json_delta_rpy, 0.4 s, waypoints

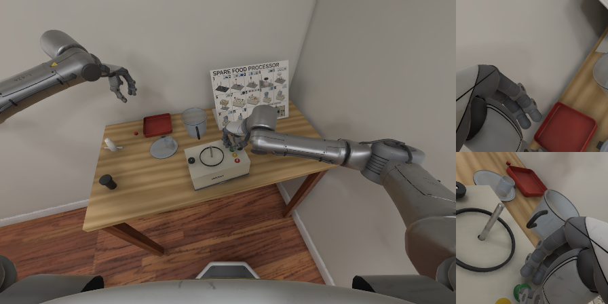R 601 -15 126, 1 1 -100, 69 72 1, 13, tips 17 40 132, 26 70 136, 7 69 135, -11 43 71. L 732 397 282, 0 0 -100, -98 20 0, 33, tips 15 -26 134, 25 -75 135, 7 -75 135, -11 -44 72. Base. Head 0 52. Camera 132 2 687, 62 0 -79, 0 -100 0

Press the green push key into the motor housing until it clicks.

{"right": {"position": {"x": -1.4, "y": -1.2, "z": -5.6}, "rotation": {"roll": 0.0, "pitch": 0.1, "yaw": 0.0}, "grip": 0.28, "thumb": {"thumb_x": -2.7, "thumb_y": -13.8, "thumb_z": 2.9}, "index": {"index_x": -0.2, "index_y": -0.3, "index_z": -0.1}, "middle": {"middle_x": -0.1, "middle_y": 0.5, "middle_z": 0.0}, "ring": {"ring_x": 0.0, "ring_y": 0.1, "ring_z": 0.1}}, "left": {"position": {"x": -0.2, "y": -0.4, "z": 0.2}, "thumb": {"thumb_x": -0.2, "thumb_y": -0.1, "thumb_z": 0.0}, "index": {"index_x": 0.8, "index_y": 0.5, "index_z": 0.0}, "middle": {"middle_x": -0.5, "middle_y": -0.1, "middle_z": -0.2}, "ring": {"ring_x": 0.0, "ring_y": 0.0, "ring_z": 0.1}}}
